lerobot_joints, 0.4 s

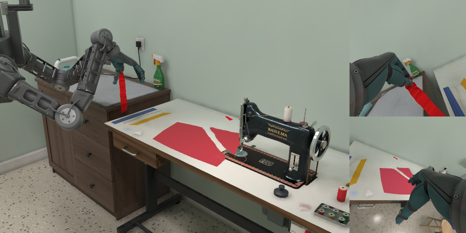R joints 52 25 -19 112 31 -115 28, 559 -220 328, 0 0 -100, 100 0 0, 96, tips 15 -12 123, 21 106 124, 4 106 125, -13 107 122. L joints 43 19 -42 112 -27 -110 59, 595 197 270, 41 34 -85, -65 -54 -53, 0, tips 15 -39 126, 17 -51 125, 6 -45 63, -10 -43 56. Torso joints 291. Base. Camera 300 -1802 801, 27 89 -38, 96 -29 0
{"right_j1.pos": 51.9, "right_j2.pos": 25.2, "right_j3.pos": -19.0, "right_j4.pos": 111.6, "right_j5.pos": 31.5, "right_j6.pos": -115.1, "right_j7.pos": 28.4, "right_grip.pos": 100, "right_thumb_x.pos": 15.0, "right_thumb_y.pos": -12.0, "right_thumb_z.pos": 123.1, "right_index_x.pos": 21.1, "right_index_y.pos": 105.6, "right_index_z.pos": 124.2, "right_middle_x.pos": 4.0, "right_middle_y.pos": 106.3, "right_middle_z.pos": 125.3, "right_ring_x.pos": -12.5, "right_ring_y.pos": 106.7, "right_ring_z.pos": 121.6, "left_j1.pos": 43.5, "left_j2.pos": 18.9, "left_j3.pos": -42.4, "left_j4.pos": 111.7, "left_j5.pos": -26.8, "left_j6.pos": -110.5, "left_j7.pos": 58.6, "left_grip.pos": 0, "left_thumb_x.pos": 15.1, "left_thumb_y.pos": -38.6, "left_thumb_z.pos": 125.8, "left_index_x.pos": 16.6, "left_index_y.pos": -51.0, "left_index_z.pos": 125.4, "left_middle_x.pos": 6.1, "left_middle_y.pos": -44.6, "left_middle_z.pos": 62.9, "left_ring_x.pos": -10.0, "left_ring_y.pos": -43.2, "left_ring_z.pos": 55.8, "t1.pos": 291.4, "forward.pos": 0.0, "left.pos": 0.0, "turn_left.pos": 0.0}

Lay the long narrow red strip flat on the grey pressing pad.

{"right_j1.pos": 52.1, "right_j2.pos": 25.2, "right_j3.pos": -19.0, "right_j4.pos": 111.5, "right_j5.pos": 31.5, "right_j6.pos": -115.1, "right_j7.pos": 28.4, "right_grip.pos": 100, "right_thumb_x.pos": 14.9, "right_thumb_y.pos": -12.0, "right_thumb_z.pos": 123.1, "right_index_x.pos": 21.1, "right_index_y.pos": 105.6, "right_index_z.pos": 124.3, "right_middle_x.pos": 3.9, "right_middle_y.pos": 106.3, "right_middle_z.pos": 125.3, "right_ring_x.pos": -12.6, "right_ring_y.pos": 106.7, "right_ring_z.pos": 121.6, "left_j1.pos": 37.3, "left_j2.pos": 17.2, "left_j3.pos": -28.3, "left_j4.pos": 120.5, "left_j5.pos": -39.6, "left_j6.pos": -111.0, "left_j7.pos": 43.6, "left_grip.pos": 0, "left_thumb_x.pos": 15.8, "left_thumb_y.pos": -53.5, "left_thumb_z.pos": 120.9, "left_index_x.pos": 18.7, "left_index_y.pos": -38.6, "left_index_z.pos": 120.5, "left_middle_x.pos": 6.1, "left_middle_y.pos": -44.6, "left_middle_z.pos": 62.8, "left_ring_x.pos": -10.0, "left_ring_y.pos": -42.7, "left_ring_z.pos": 55.6, "t1.pos": 290.9, "forward.pos": 0.0, "left.pos": 0.1, "turn_left.pos": 0.0}
